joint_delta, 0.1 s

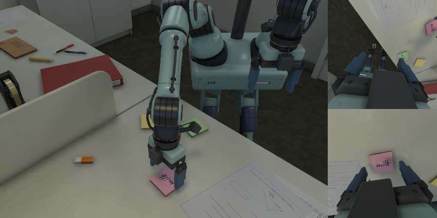R joints 5 46 -9 65 -14 58 43, 492 -301 799, 0 0 -100, -76 -65 0, 94. L joints -36 28 0 84 -22 74 41, 363 -20 1003, 0 0 -100, 0 -100 0, 94. Torso joints 292. Camera 975 -306 1441, -76 0 -65, 0 100 0

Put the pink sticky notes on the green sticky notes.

R503508500500500492500500
